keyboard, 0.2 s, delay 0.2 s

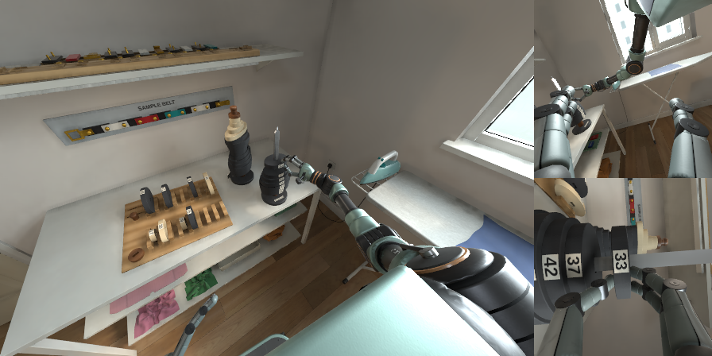R 85 530 670, -79 -2 61, 3 -100 0, 16, tips 0 -17 145, 12 15 147, -12 16 146. L -79 475 39, 82 -5 56, 54 40 -75, 126, tips 0 75 145, 12 -74 147, -12 -74 147. Base. Head -26 43. Camera 784, 0 68 73, 100 0 0

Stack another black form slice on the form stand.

R> d6 f7 s4 z7 thumb 0 -4 1 index 0 3 1 middle 0 3 0
